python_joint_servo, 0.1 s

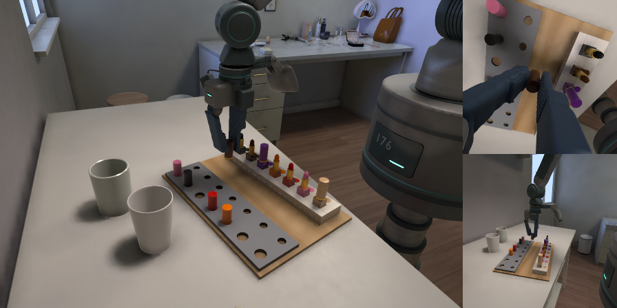R joints 9 41 108 1 30 -116, 552 -77 100, 1 1 -100, -96 -29 -1, 18. Torso joints 248. Base. Camera 765 482 419, -31 -81 -50, -94 34 3
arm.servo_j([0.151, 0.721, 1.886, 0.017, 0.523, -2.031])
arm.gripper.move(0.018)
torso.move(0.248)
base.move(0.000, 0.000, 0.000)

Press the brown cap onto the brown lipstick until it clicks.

arm.servo_j([0.205, 0.639, 2.000, 0.008, 0.500, -2.077])
arm.gripper.move(0.000)
